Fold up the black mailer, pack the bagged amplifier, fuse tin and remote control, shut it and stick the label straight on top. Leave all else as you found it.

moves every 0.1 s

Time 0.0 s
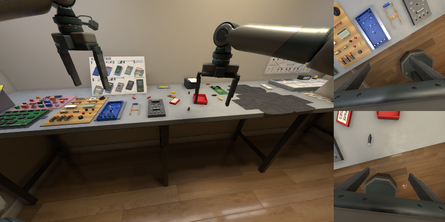C532 R551562369500600500597500475128e602509302 L424538359500600500597500474128e370497299 E515532

R501499499 L501499499
R501499499 E490500
E469501
E446501
E439502
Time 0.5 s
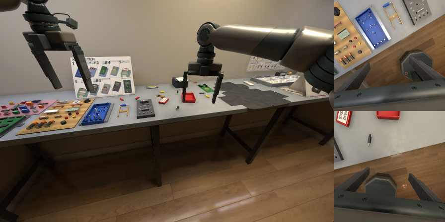C532 R532562375500600500599500488128e591509316 L407538348500600500599500488128e362497281 E507532

E453501
hold
hold
hold
hold
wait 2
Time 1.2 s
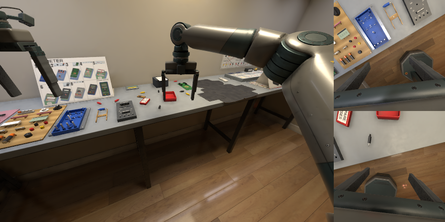C532 R513562378500600500600500500128e579509327 L393538335500600500600500500128e356497263 E500532

hold
B501498501
B502494502
B503488504
B505482505
B507477507
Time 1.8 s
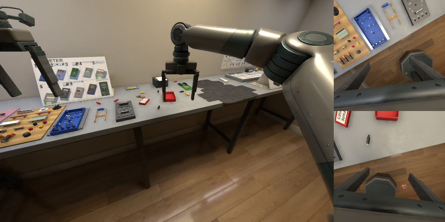C532 R513562378500600500600500500128e580509327 L393538335500600500600500500128e357497264 E500532

L502498499 B508472508
B509468510
B510463512
B512459513
B514454514
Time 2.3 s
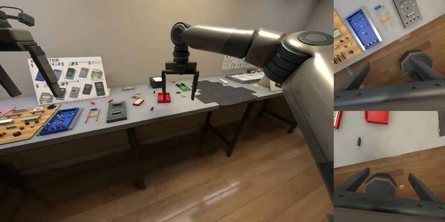C532 R513562378500600500600500500128e580509327 L393538335500600500600500500128e357497263 E500532

B515451515
B516447517
B517443518
B518440519
B519437520
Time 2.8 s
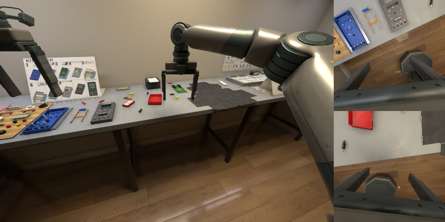C532 R513562378500600500600500500128e580509327 L393538335500600500600500500128e356497263 E500532

B519434520
B520432521
B521431522
B522429523
B522428523
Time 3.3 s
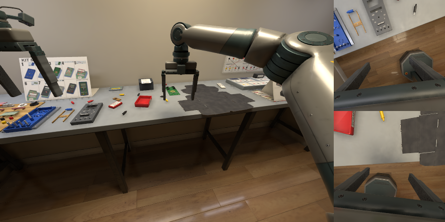C532 R513562378500600500600500500128e579509327 L393538335500600500600500500128e356497263 E500532

B522427523
B522426522
B522426523
B522427523
B522428523
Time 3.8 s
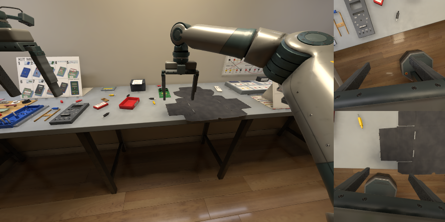C532 R513562378500600500600500500128e579509327 L393538335500600500600500500128e356497263 E500532

B522429522
B521430522
B521432521
B520434521
B519437520
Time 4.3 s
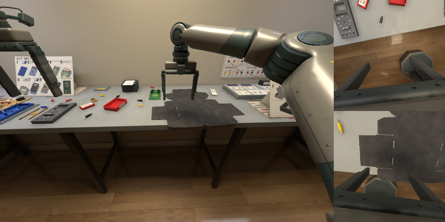C532 R513562378500600500600500500128e579509327 L392538335500600500600500500128e356497263 E500532

B518439519
B517442518
B516446517
B515450516
B514454514
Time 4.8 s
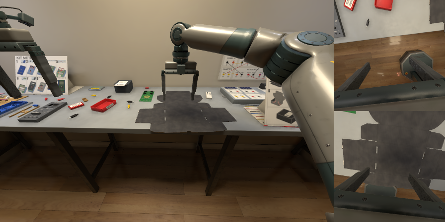C532 R513562378500600500600500500128e579509327 L392538335500600500600500500128e356497263 E500532

B512458513
B511463512
B510467510
B508472509
B506477507
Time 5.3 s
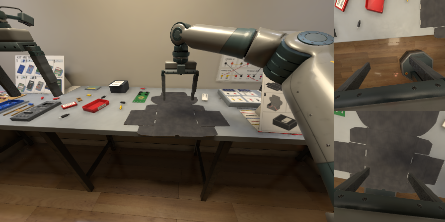C532 R513562378500600500600500500128e579509327 L392538335500600500600500500128e356497263 E500532

B505482506
B504487504
B502492503
hold
hold
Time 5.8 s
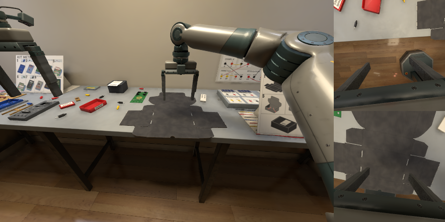C532 R513562378500600500600500500128e579509327 L392538335500600500600500500128e356497263 E500532

hold
hold
hold
R511501503500500500460 L513505511500500500460e504503517
R520503507500500500460 L525511524500500500460e509508534
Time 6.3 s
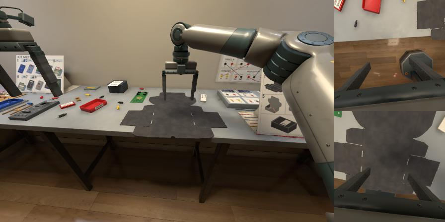C532 R513562378500600500600500500107e580509327 L393538336500600500600500500111e356497264 E500532

R530505512500501500460 L540520540500501500460e519506550
R535508515500501500460 L550525551500501500460
R541508517500501500460 L556529557500501500460
R545508518500501500460 L558529559501501500460
R548508520500501500466 L559530560501501500469e550498560
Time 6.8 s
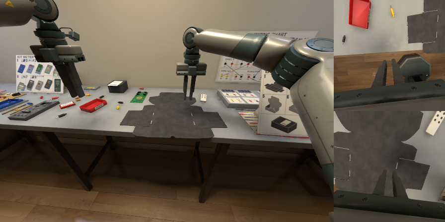C532 R528565385500600500600500499005e588513326 L412548356500600499600500499005e368497286 E500532

R549509520 L559530560e554501559
R549510521501501500500 L559530560501501500500e558506558
R549511520 L559530560e562512557
R547511520501502500500 L559530561e566517556
R545512519 L559531561502501500500e569523554
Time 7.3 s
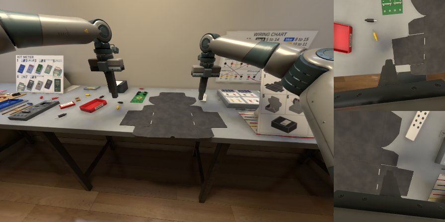C532 R547570394500600500600500498000e596517325 L436561382500600499600500498000e392500310 E500532

R537514516 L557532559e571528551
R528517511 L553534554502502500500e570533546
R518520507 L538536540e551532534
R511520503 L523535523e529527523
R504514501 L508525510e511517511
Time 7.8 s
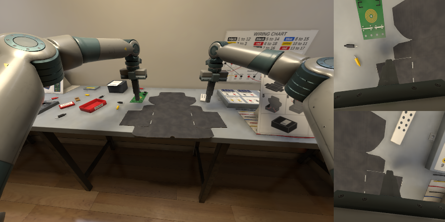C532 R559577399500600500600500497000e600522325 L455576402499600499600501496000e415511326 E500532

hold
hold
hold
hold
hold
hold
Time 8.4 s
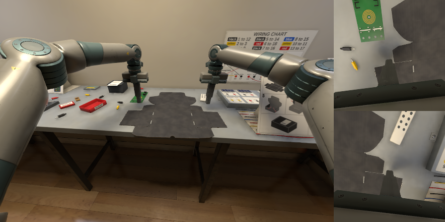C532 R559579399500600500600500497000e601523325 L456579403500600500600501496000e416512327 E500532

R499498498 L499498498
hold
L499498498
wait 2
R499510498 L499510498
R498521498500501500500 L498521499
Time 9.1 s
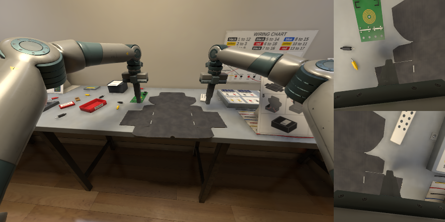C532 R559580399500600500600500497000e601523325 L456580403499600500600501496000e415512327 E500532

R498528498e502513504 L497528499
R498527499 L498528499
R499521499 L499521499
R499515498 L499515498
R500508498 L499509499
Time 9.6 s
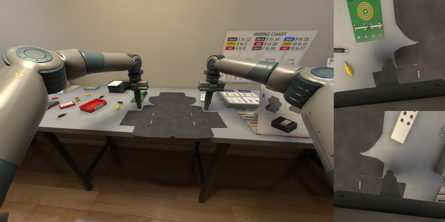C532 R558590399500600500600500496000e603528326 L455590403499600500600501496000e413517328 E500532

R500504499
L500502499
hold
hold
R498500499 L501500499
R497499499 L503499499
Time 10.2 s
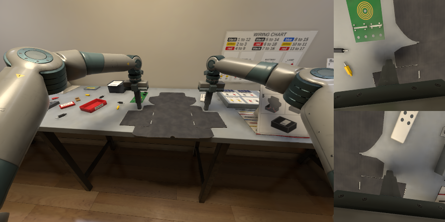C532 R558590399500600500600500496000e603528326 L455590403500600500600500496000e413517329 E500532

R494499499 L505499499
R492499499 L508499499
R492499499 L508499499
R493499499 L507499499
R495498499 L504498499
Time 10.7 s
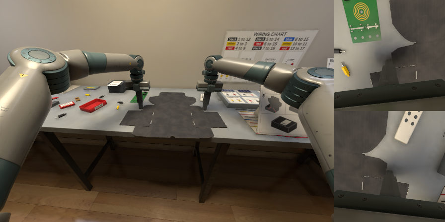C532 R556590399500600500600500496000e602528327 L458590403499600500600501496000e414517329 E500532

R497496499 L502496498
R497491499 L502491498
R496485499 L504485498
R494479499 L506479498
R491475499 L509476498
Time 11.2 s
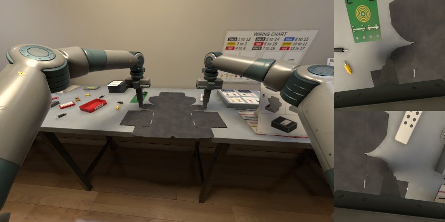C532 R555586399501600500600499496000e600527327 L458586403499600500600501496000e415516328 E500532

R489476499 L511477498
R489480499e487491502 L511479498e515494501
R499492499e496496501 L505481499500500497500e508496500
R510504499e506503499 L502484499500500494500e500498499
R515513499500500502500e512510498 L515490499499500489500
